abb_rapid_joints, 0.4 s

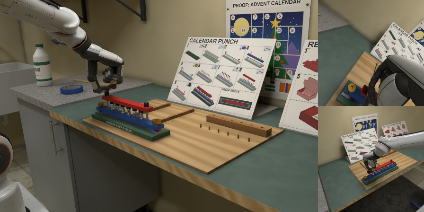R joints -28 -11 119 -41 46 34, 533 196 966, 5 1 -100, 100 -1 5, 0, tips 24 57 152, 28 72 153, 9 62 93, -14 59 82, -30 58 75. Torso joints 363. Base. Camera -57 -750 1229, 63 72 -28, 74 -67 -5
MoveAbsJ [-28.1,-11.4,119.1,-40.5,46.0,33.9], vmax, fine, tool0;
g_MoveTo 0.0;
Set_thumb [23.8,57.2,151.8];
Set_index [27.5,72.0,153.2];
Set_middle [9.4,62.5,92.5];
Set_ring [-13.9,59.4,82.1];
Set_little [-30.4,58.3,74.5];
Set_torso [362.9];
Set_base [0.0,0.0,0.0];

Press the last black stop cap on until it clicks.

MoveAbsJ [-28.2,-11.2,118.8,-40.6,47.0,33.1], vmax, fine, tool0;
Set_thumb [25.8,59.2,150.8];
Set_index [27.5,74.0,152.2];
Set_middle [9.4,62.7,96.8];
Set_ring [-14.4,58.9,85.6];
Set_little [-30.0,58.1,75.2];
Set_torso [361.9];
Set_base [0.0,0.1,0.0];
